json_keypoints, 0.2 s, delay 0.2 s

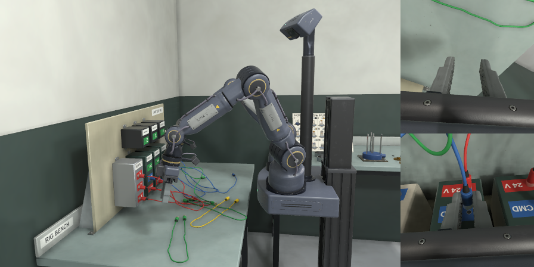R 638 -139 127, 36 0 -93, 0 100 0, 14. L 488 427 163, 20 9 -98, -42 91 0, 34. Base. Camera 137 1500 574, 20 -97 -16, -98 -20 -2
{"right": {"points": [594.2, -139.1, 238.9, 637.6, -155.7, 127.0, 637.6, -122.1, 127.0]}, "left": {"points": [464.4, 416.4, 280.4, 476.6, 451.4, 163.1, 499.2, 402.2, 163.2]}, "base": [0.0, 0.0, 0.000]}

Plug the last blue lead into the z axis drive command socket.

{"right": {"points": [615.7, -138.6, 239.6, 659.4, -148.3, 127.8, 659.4, -128.3, 127.9]}, "left": {"points": [463.4, 416.4, 280.8, 475.6, 451.5, 163.5, 498.3, 402.3, 163.7]}, "base": [-0.2, 0.0, 0.000]}
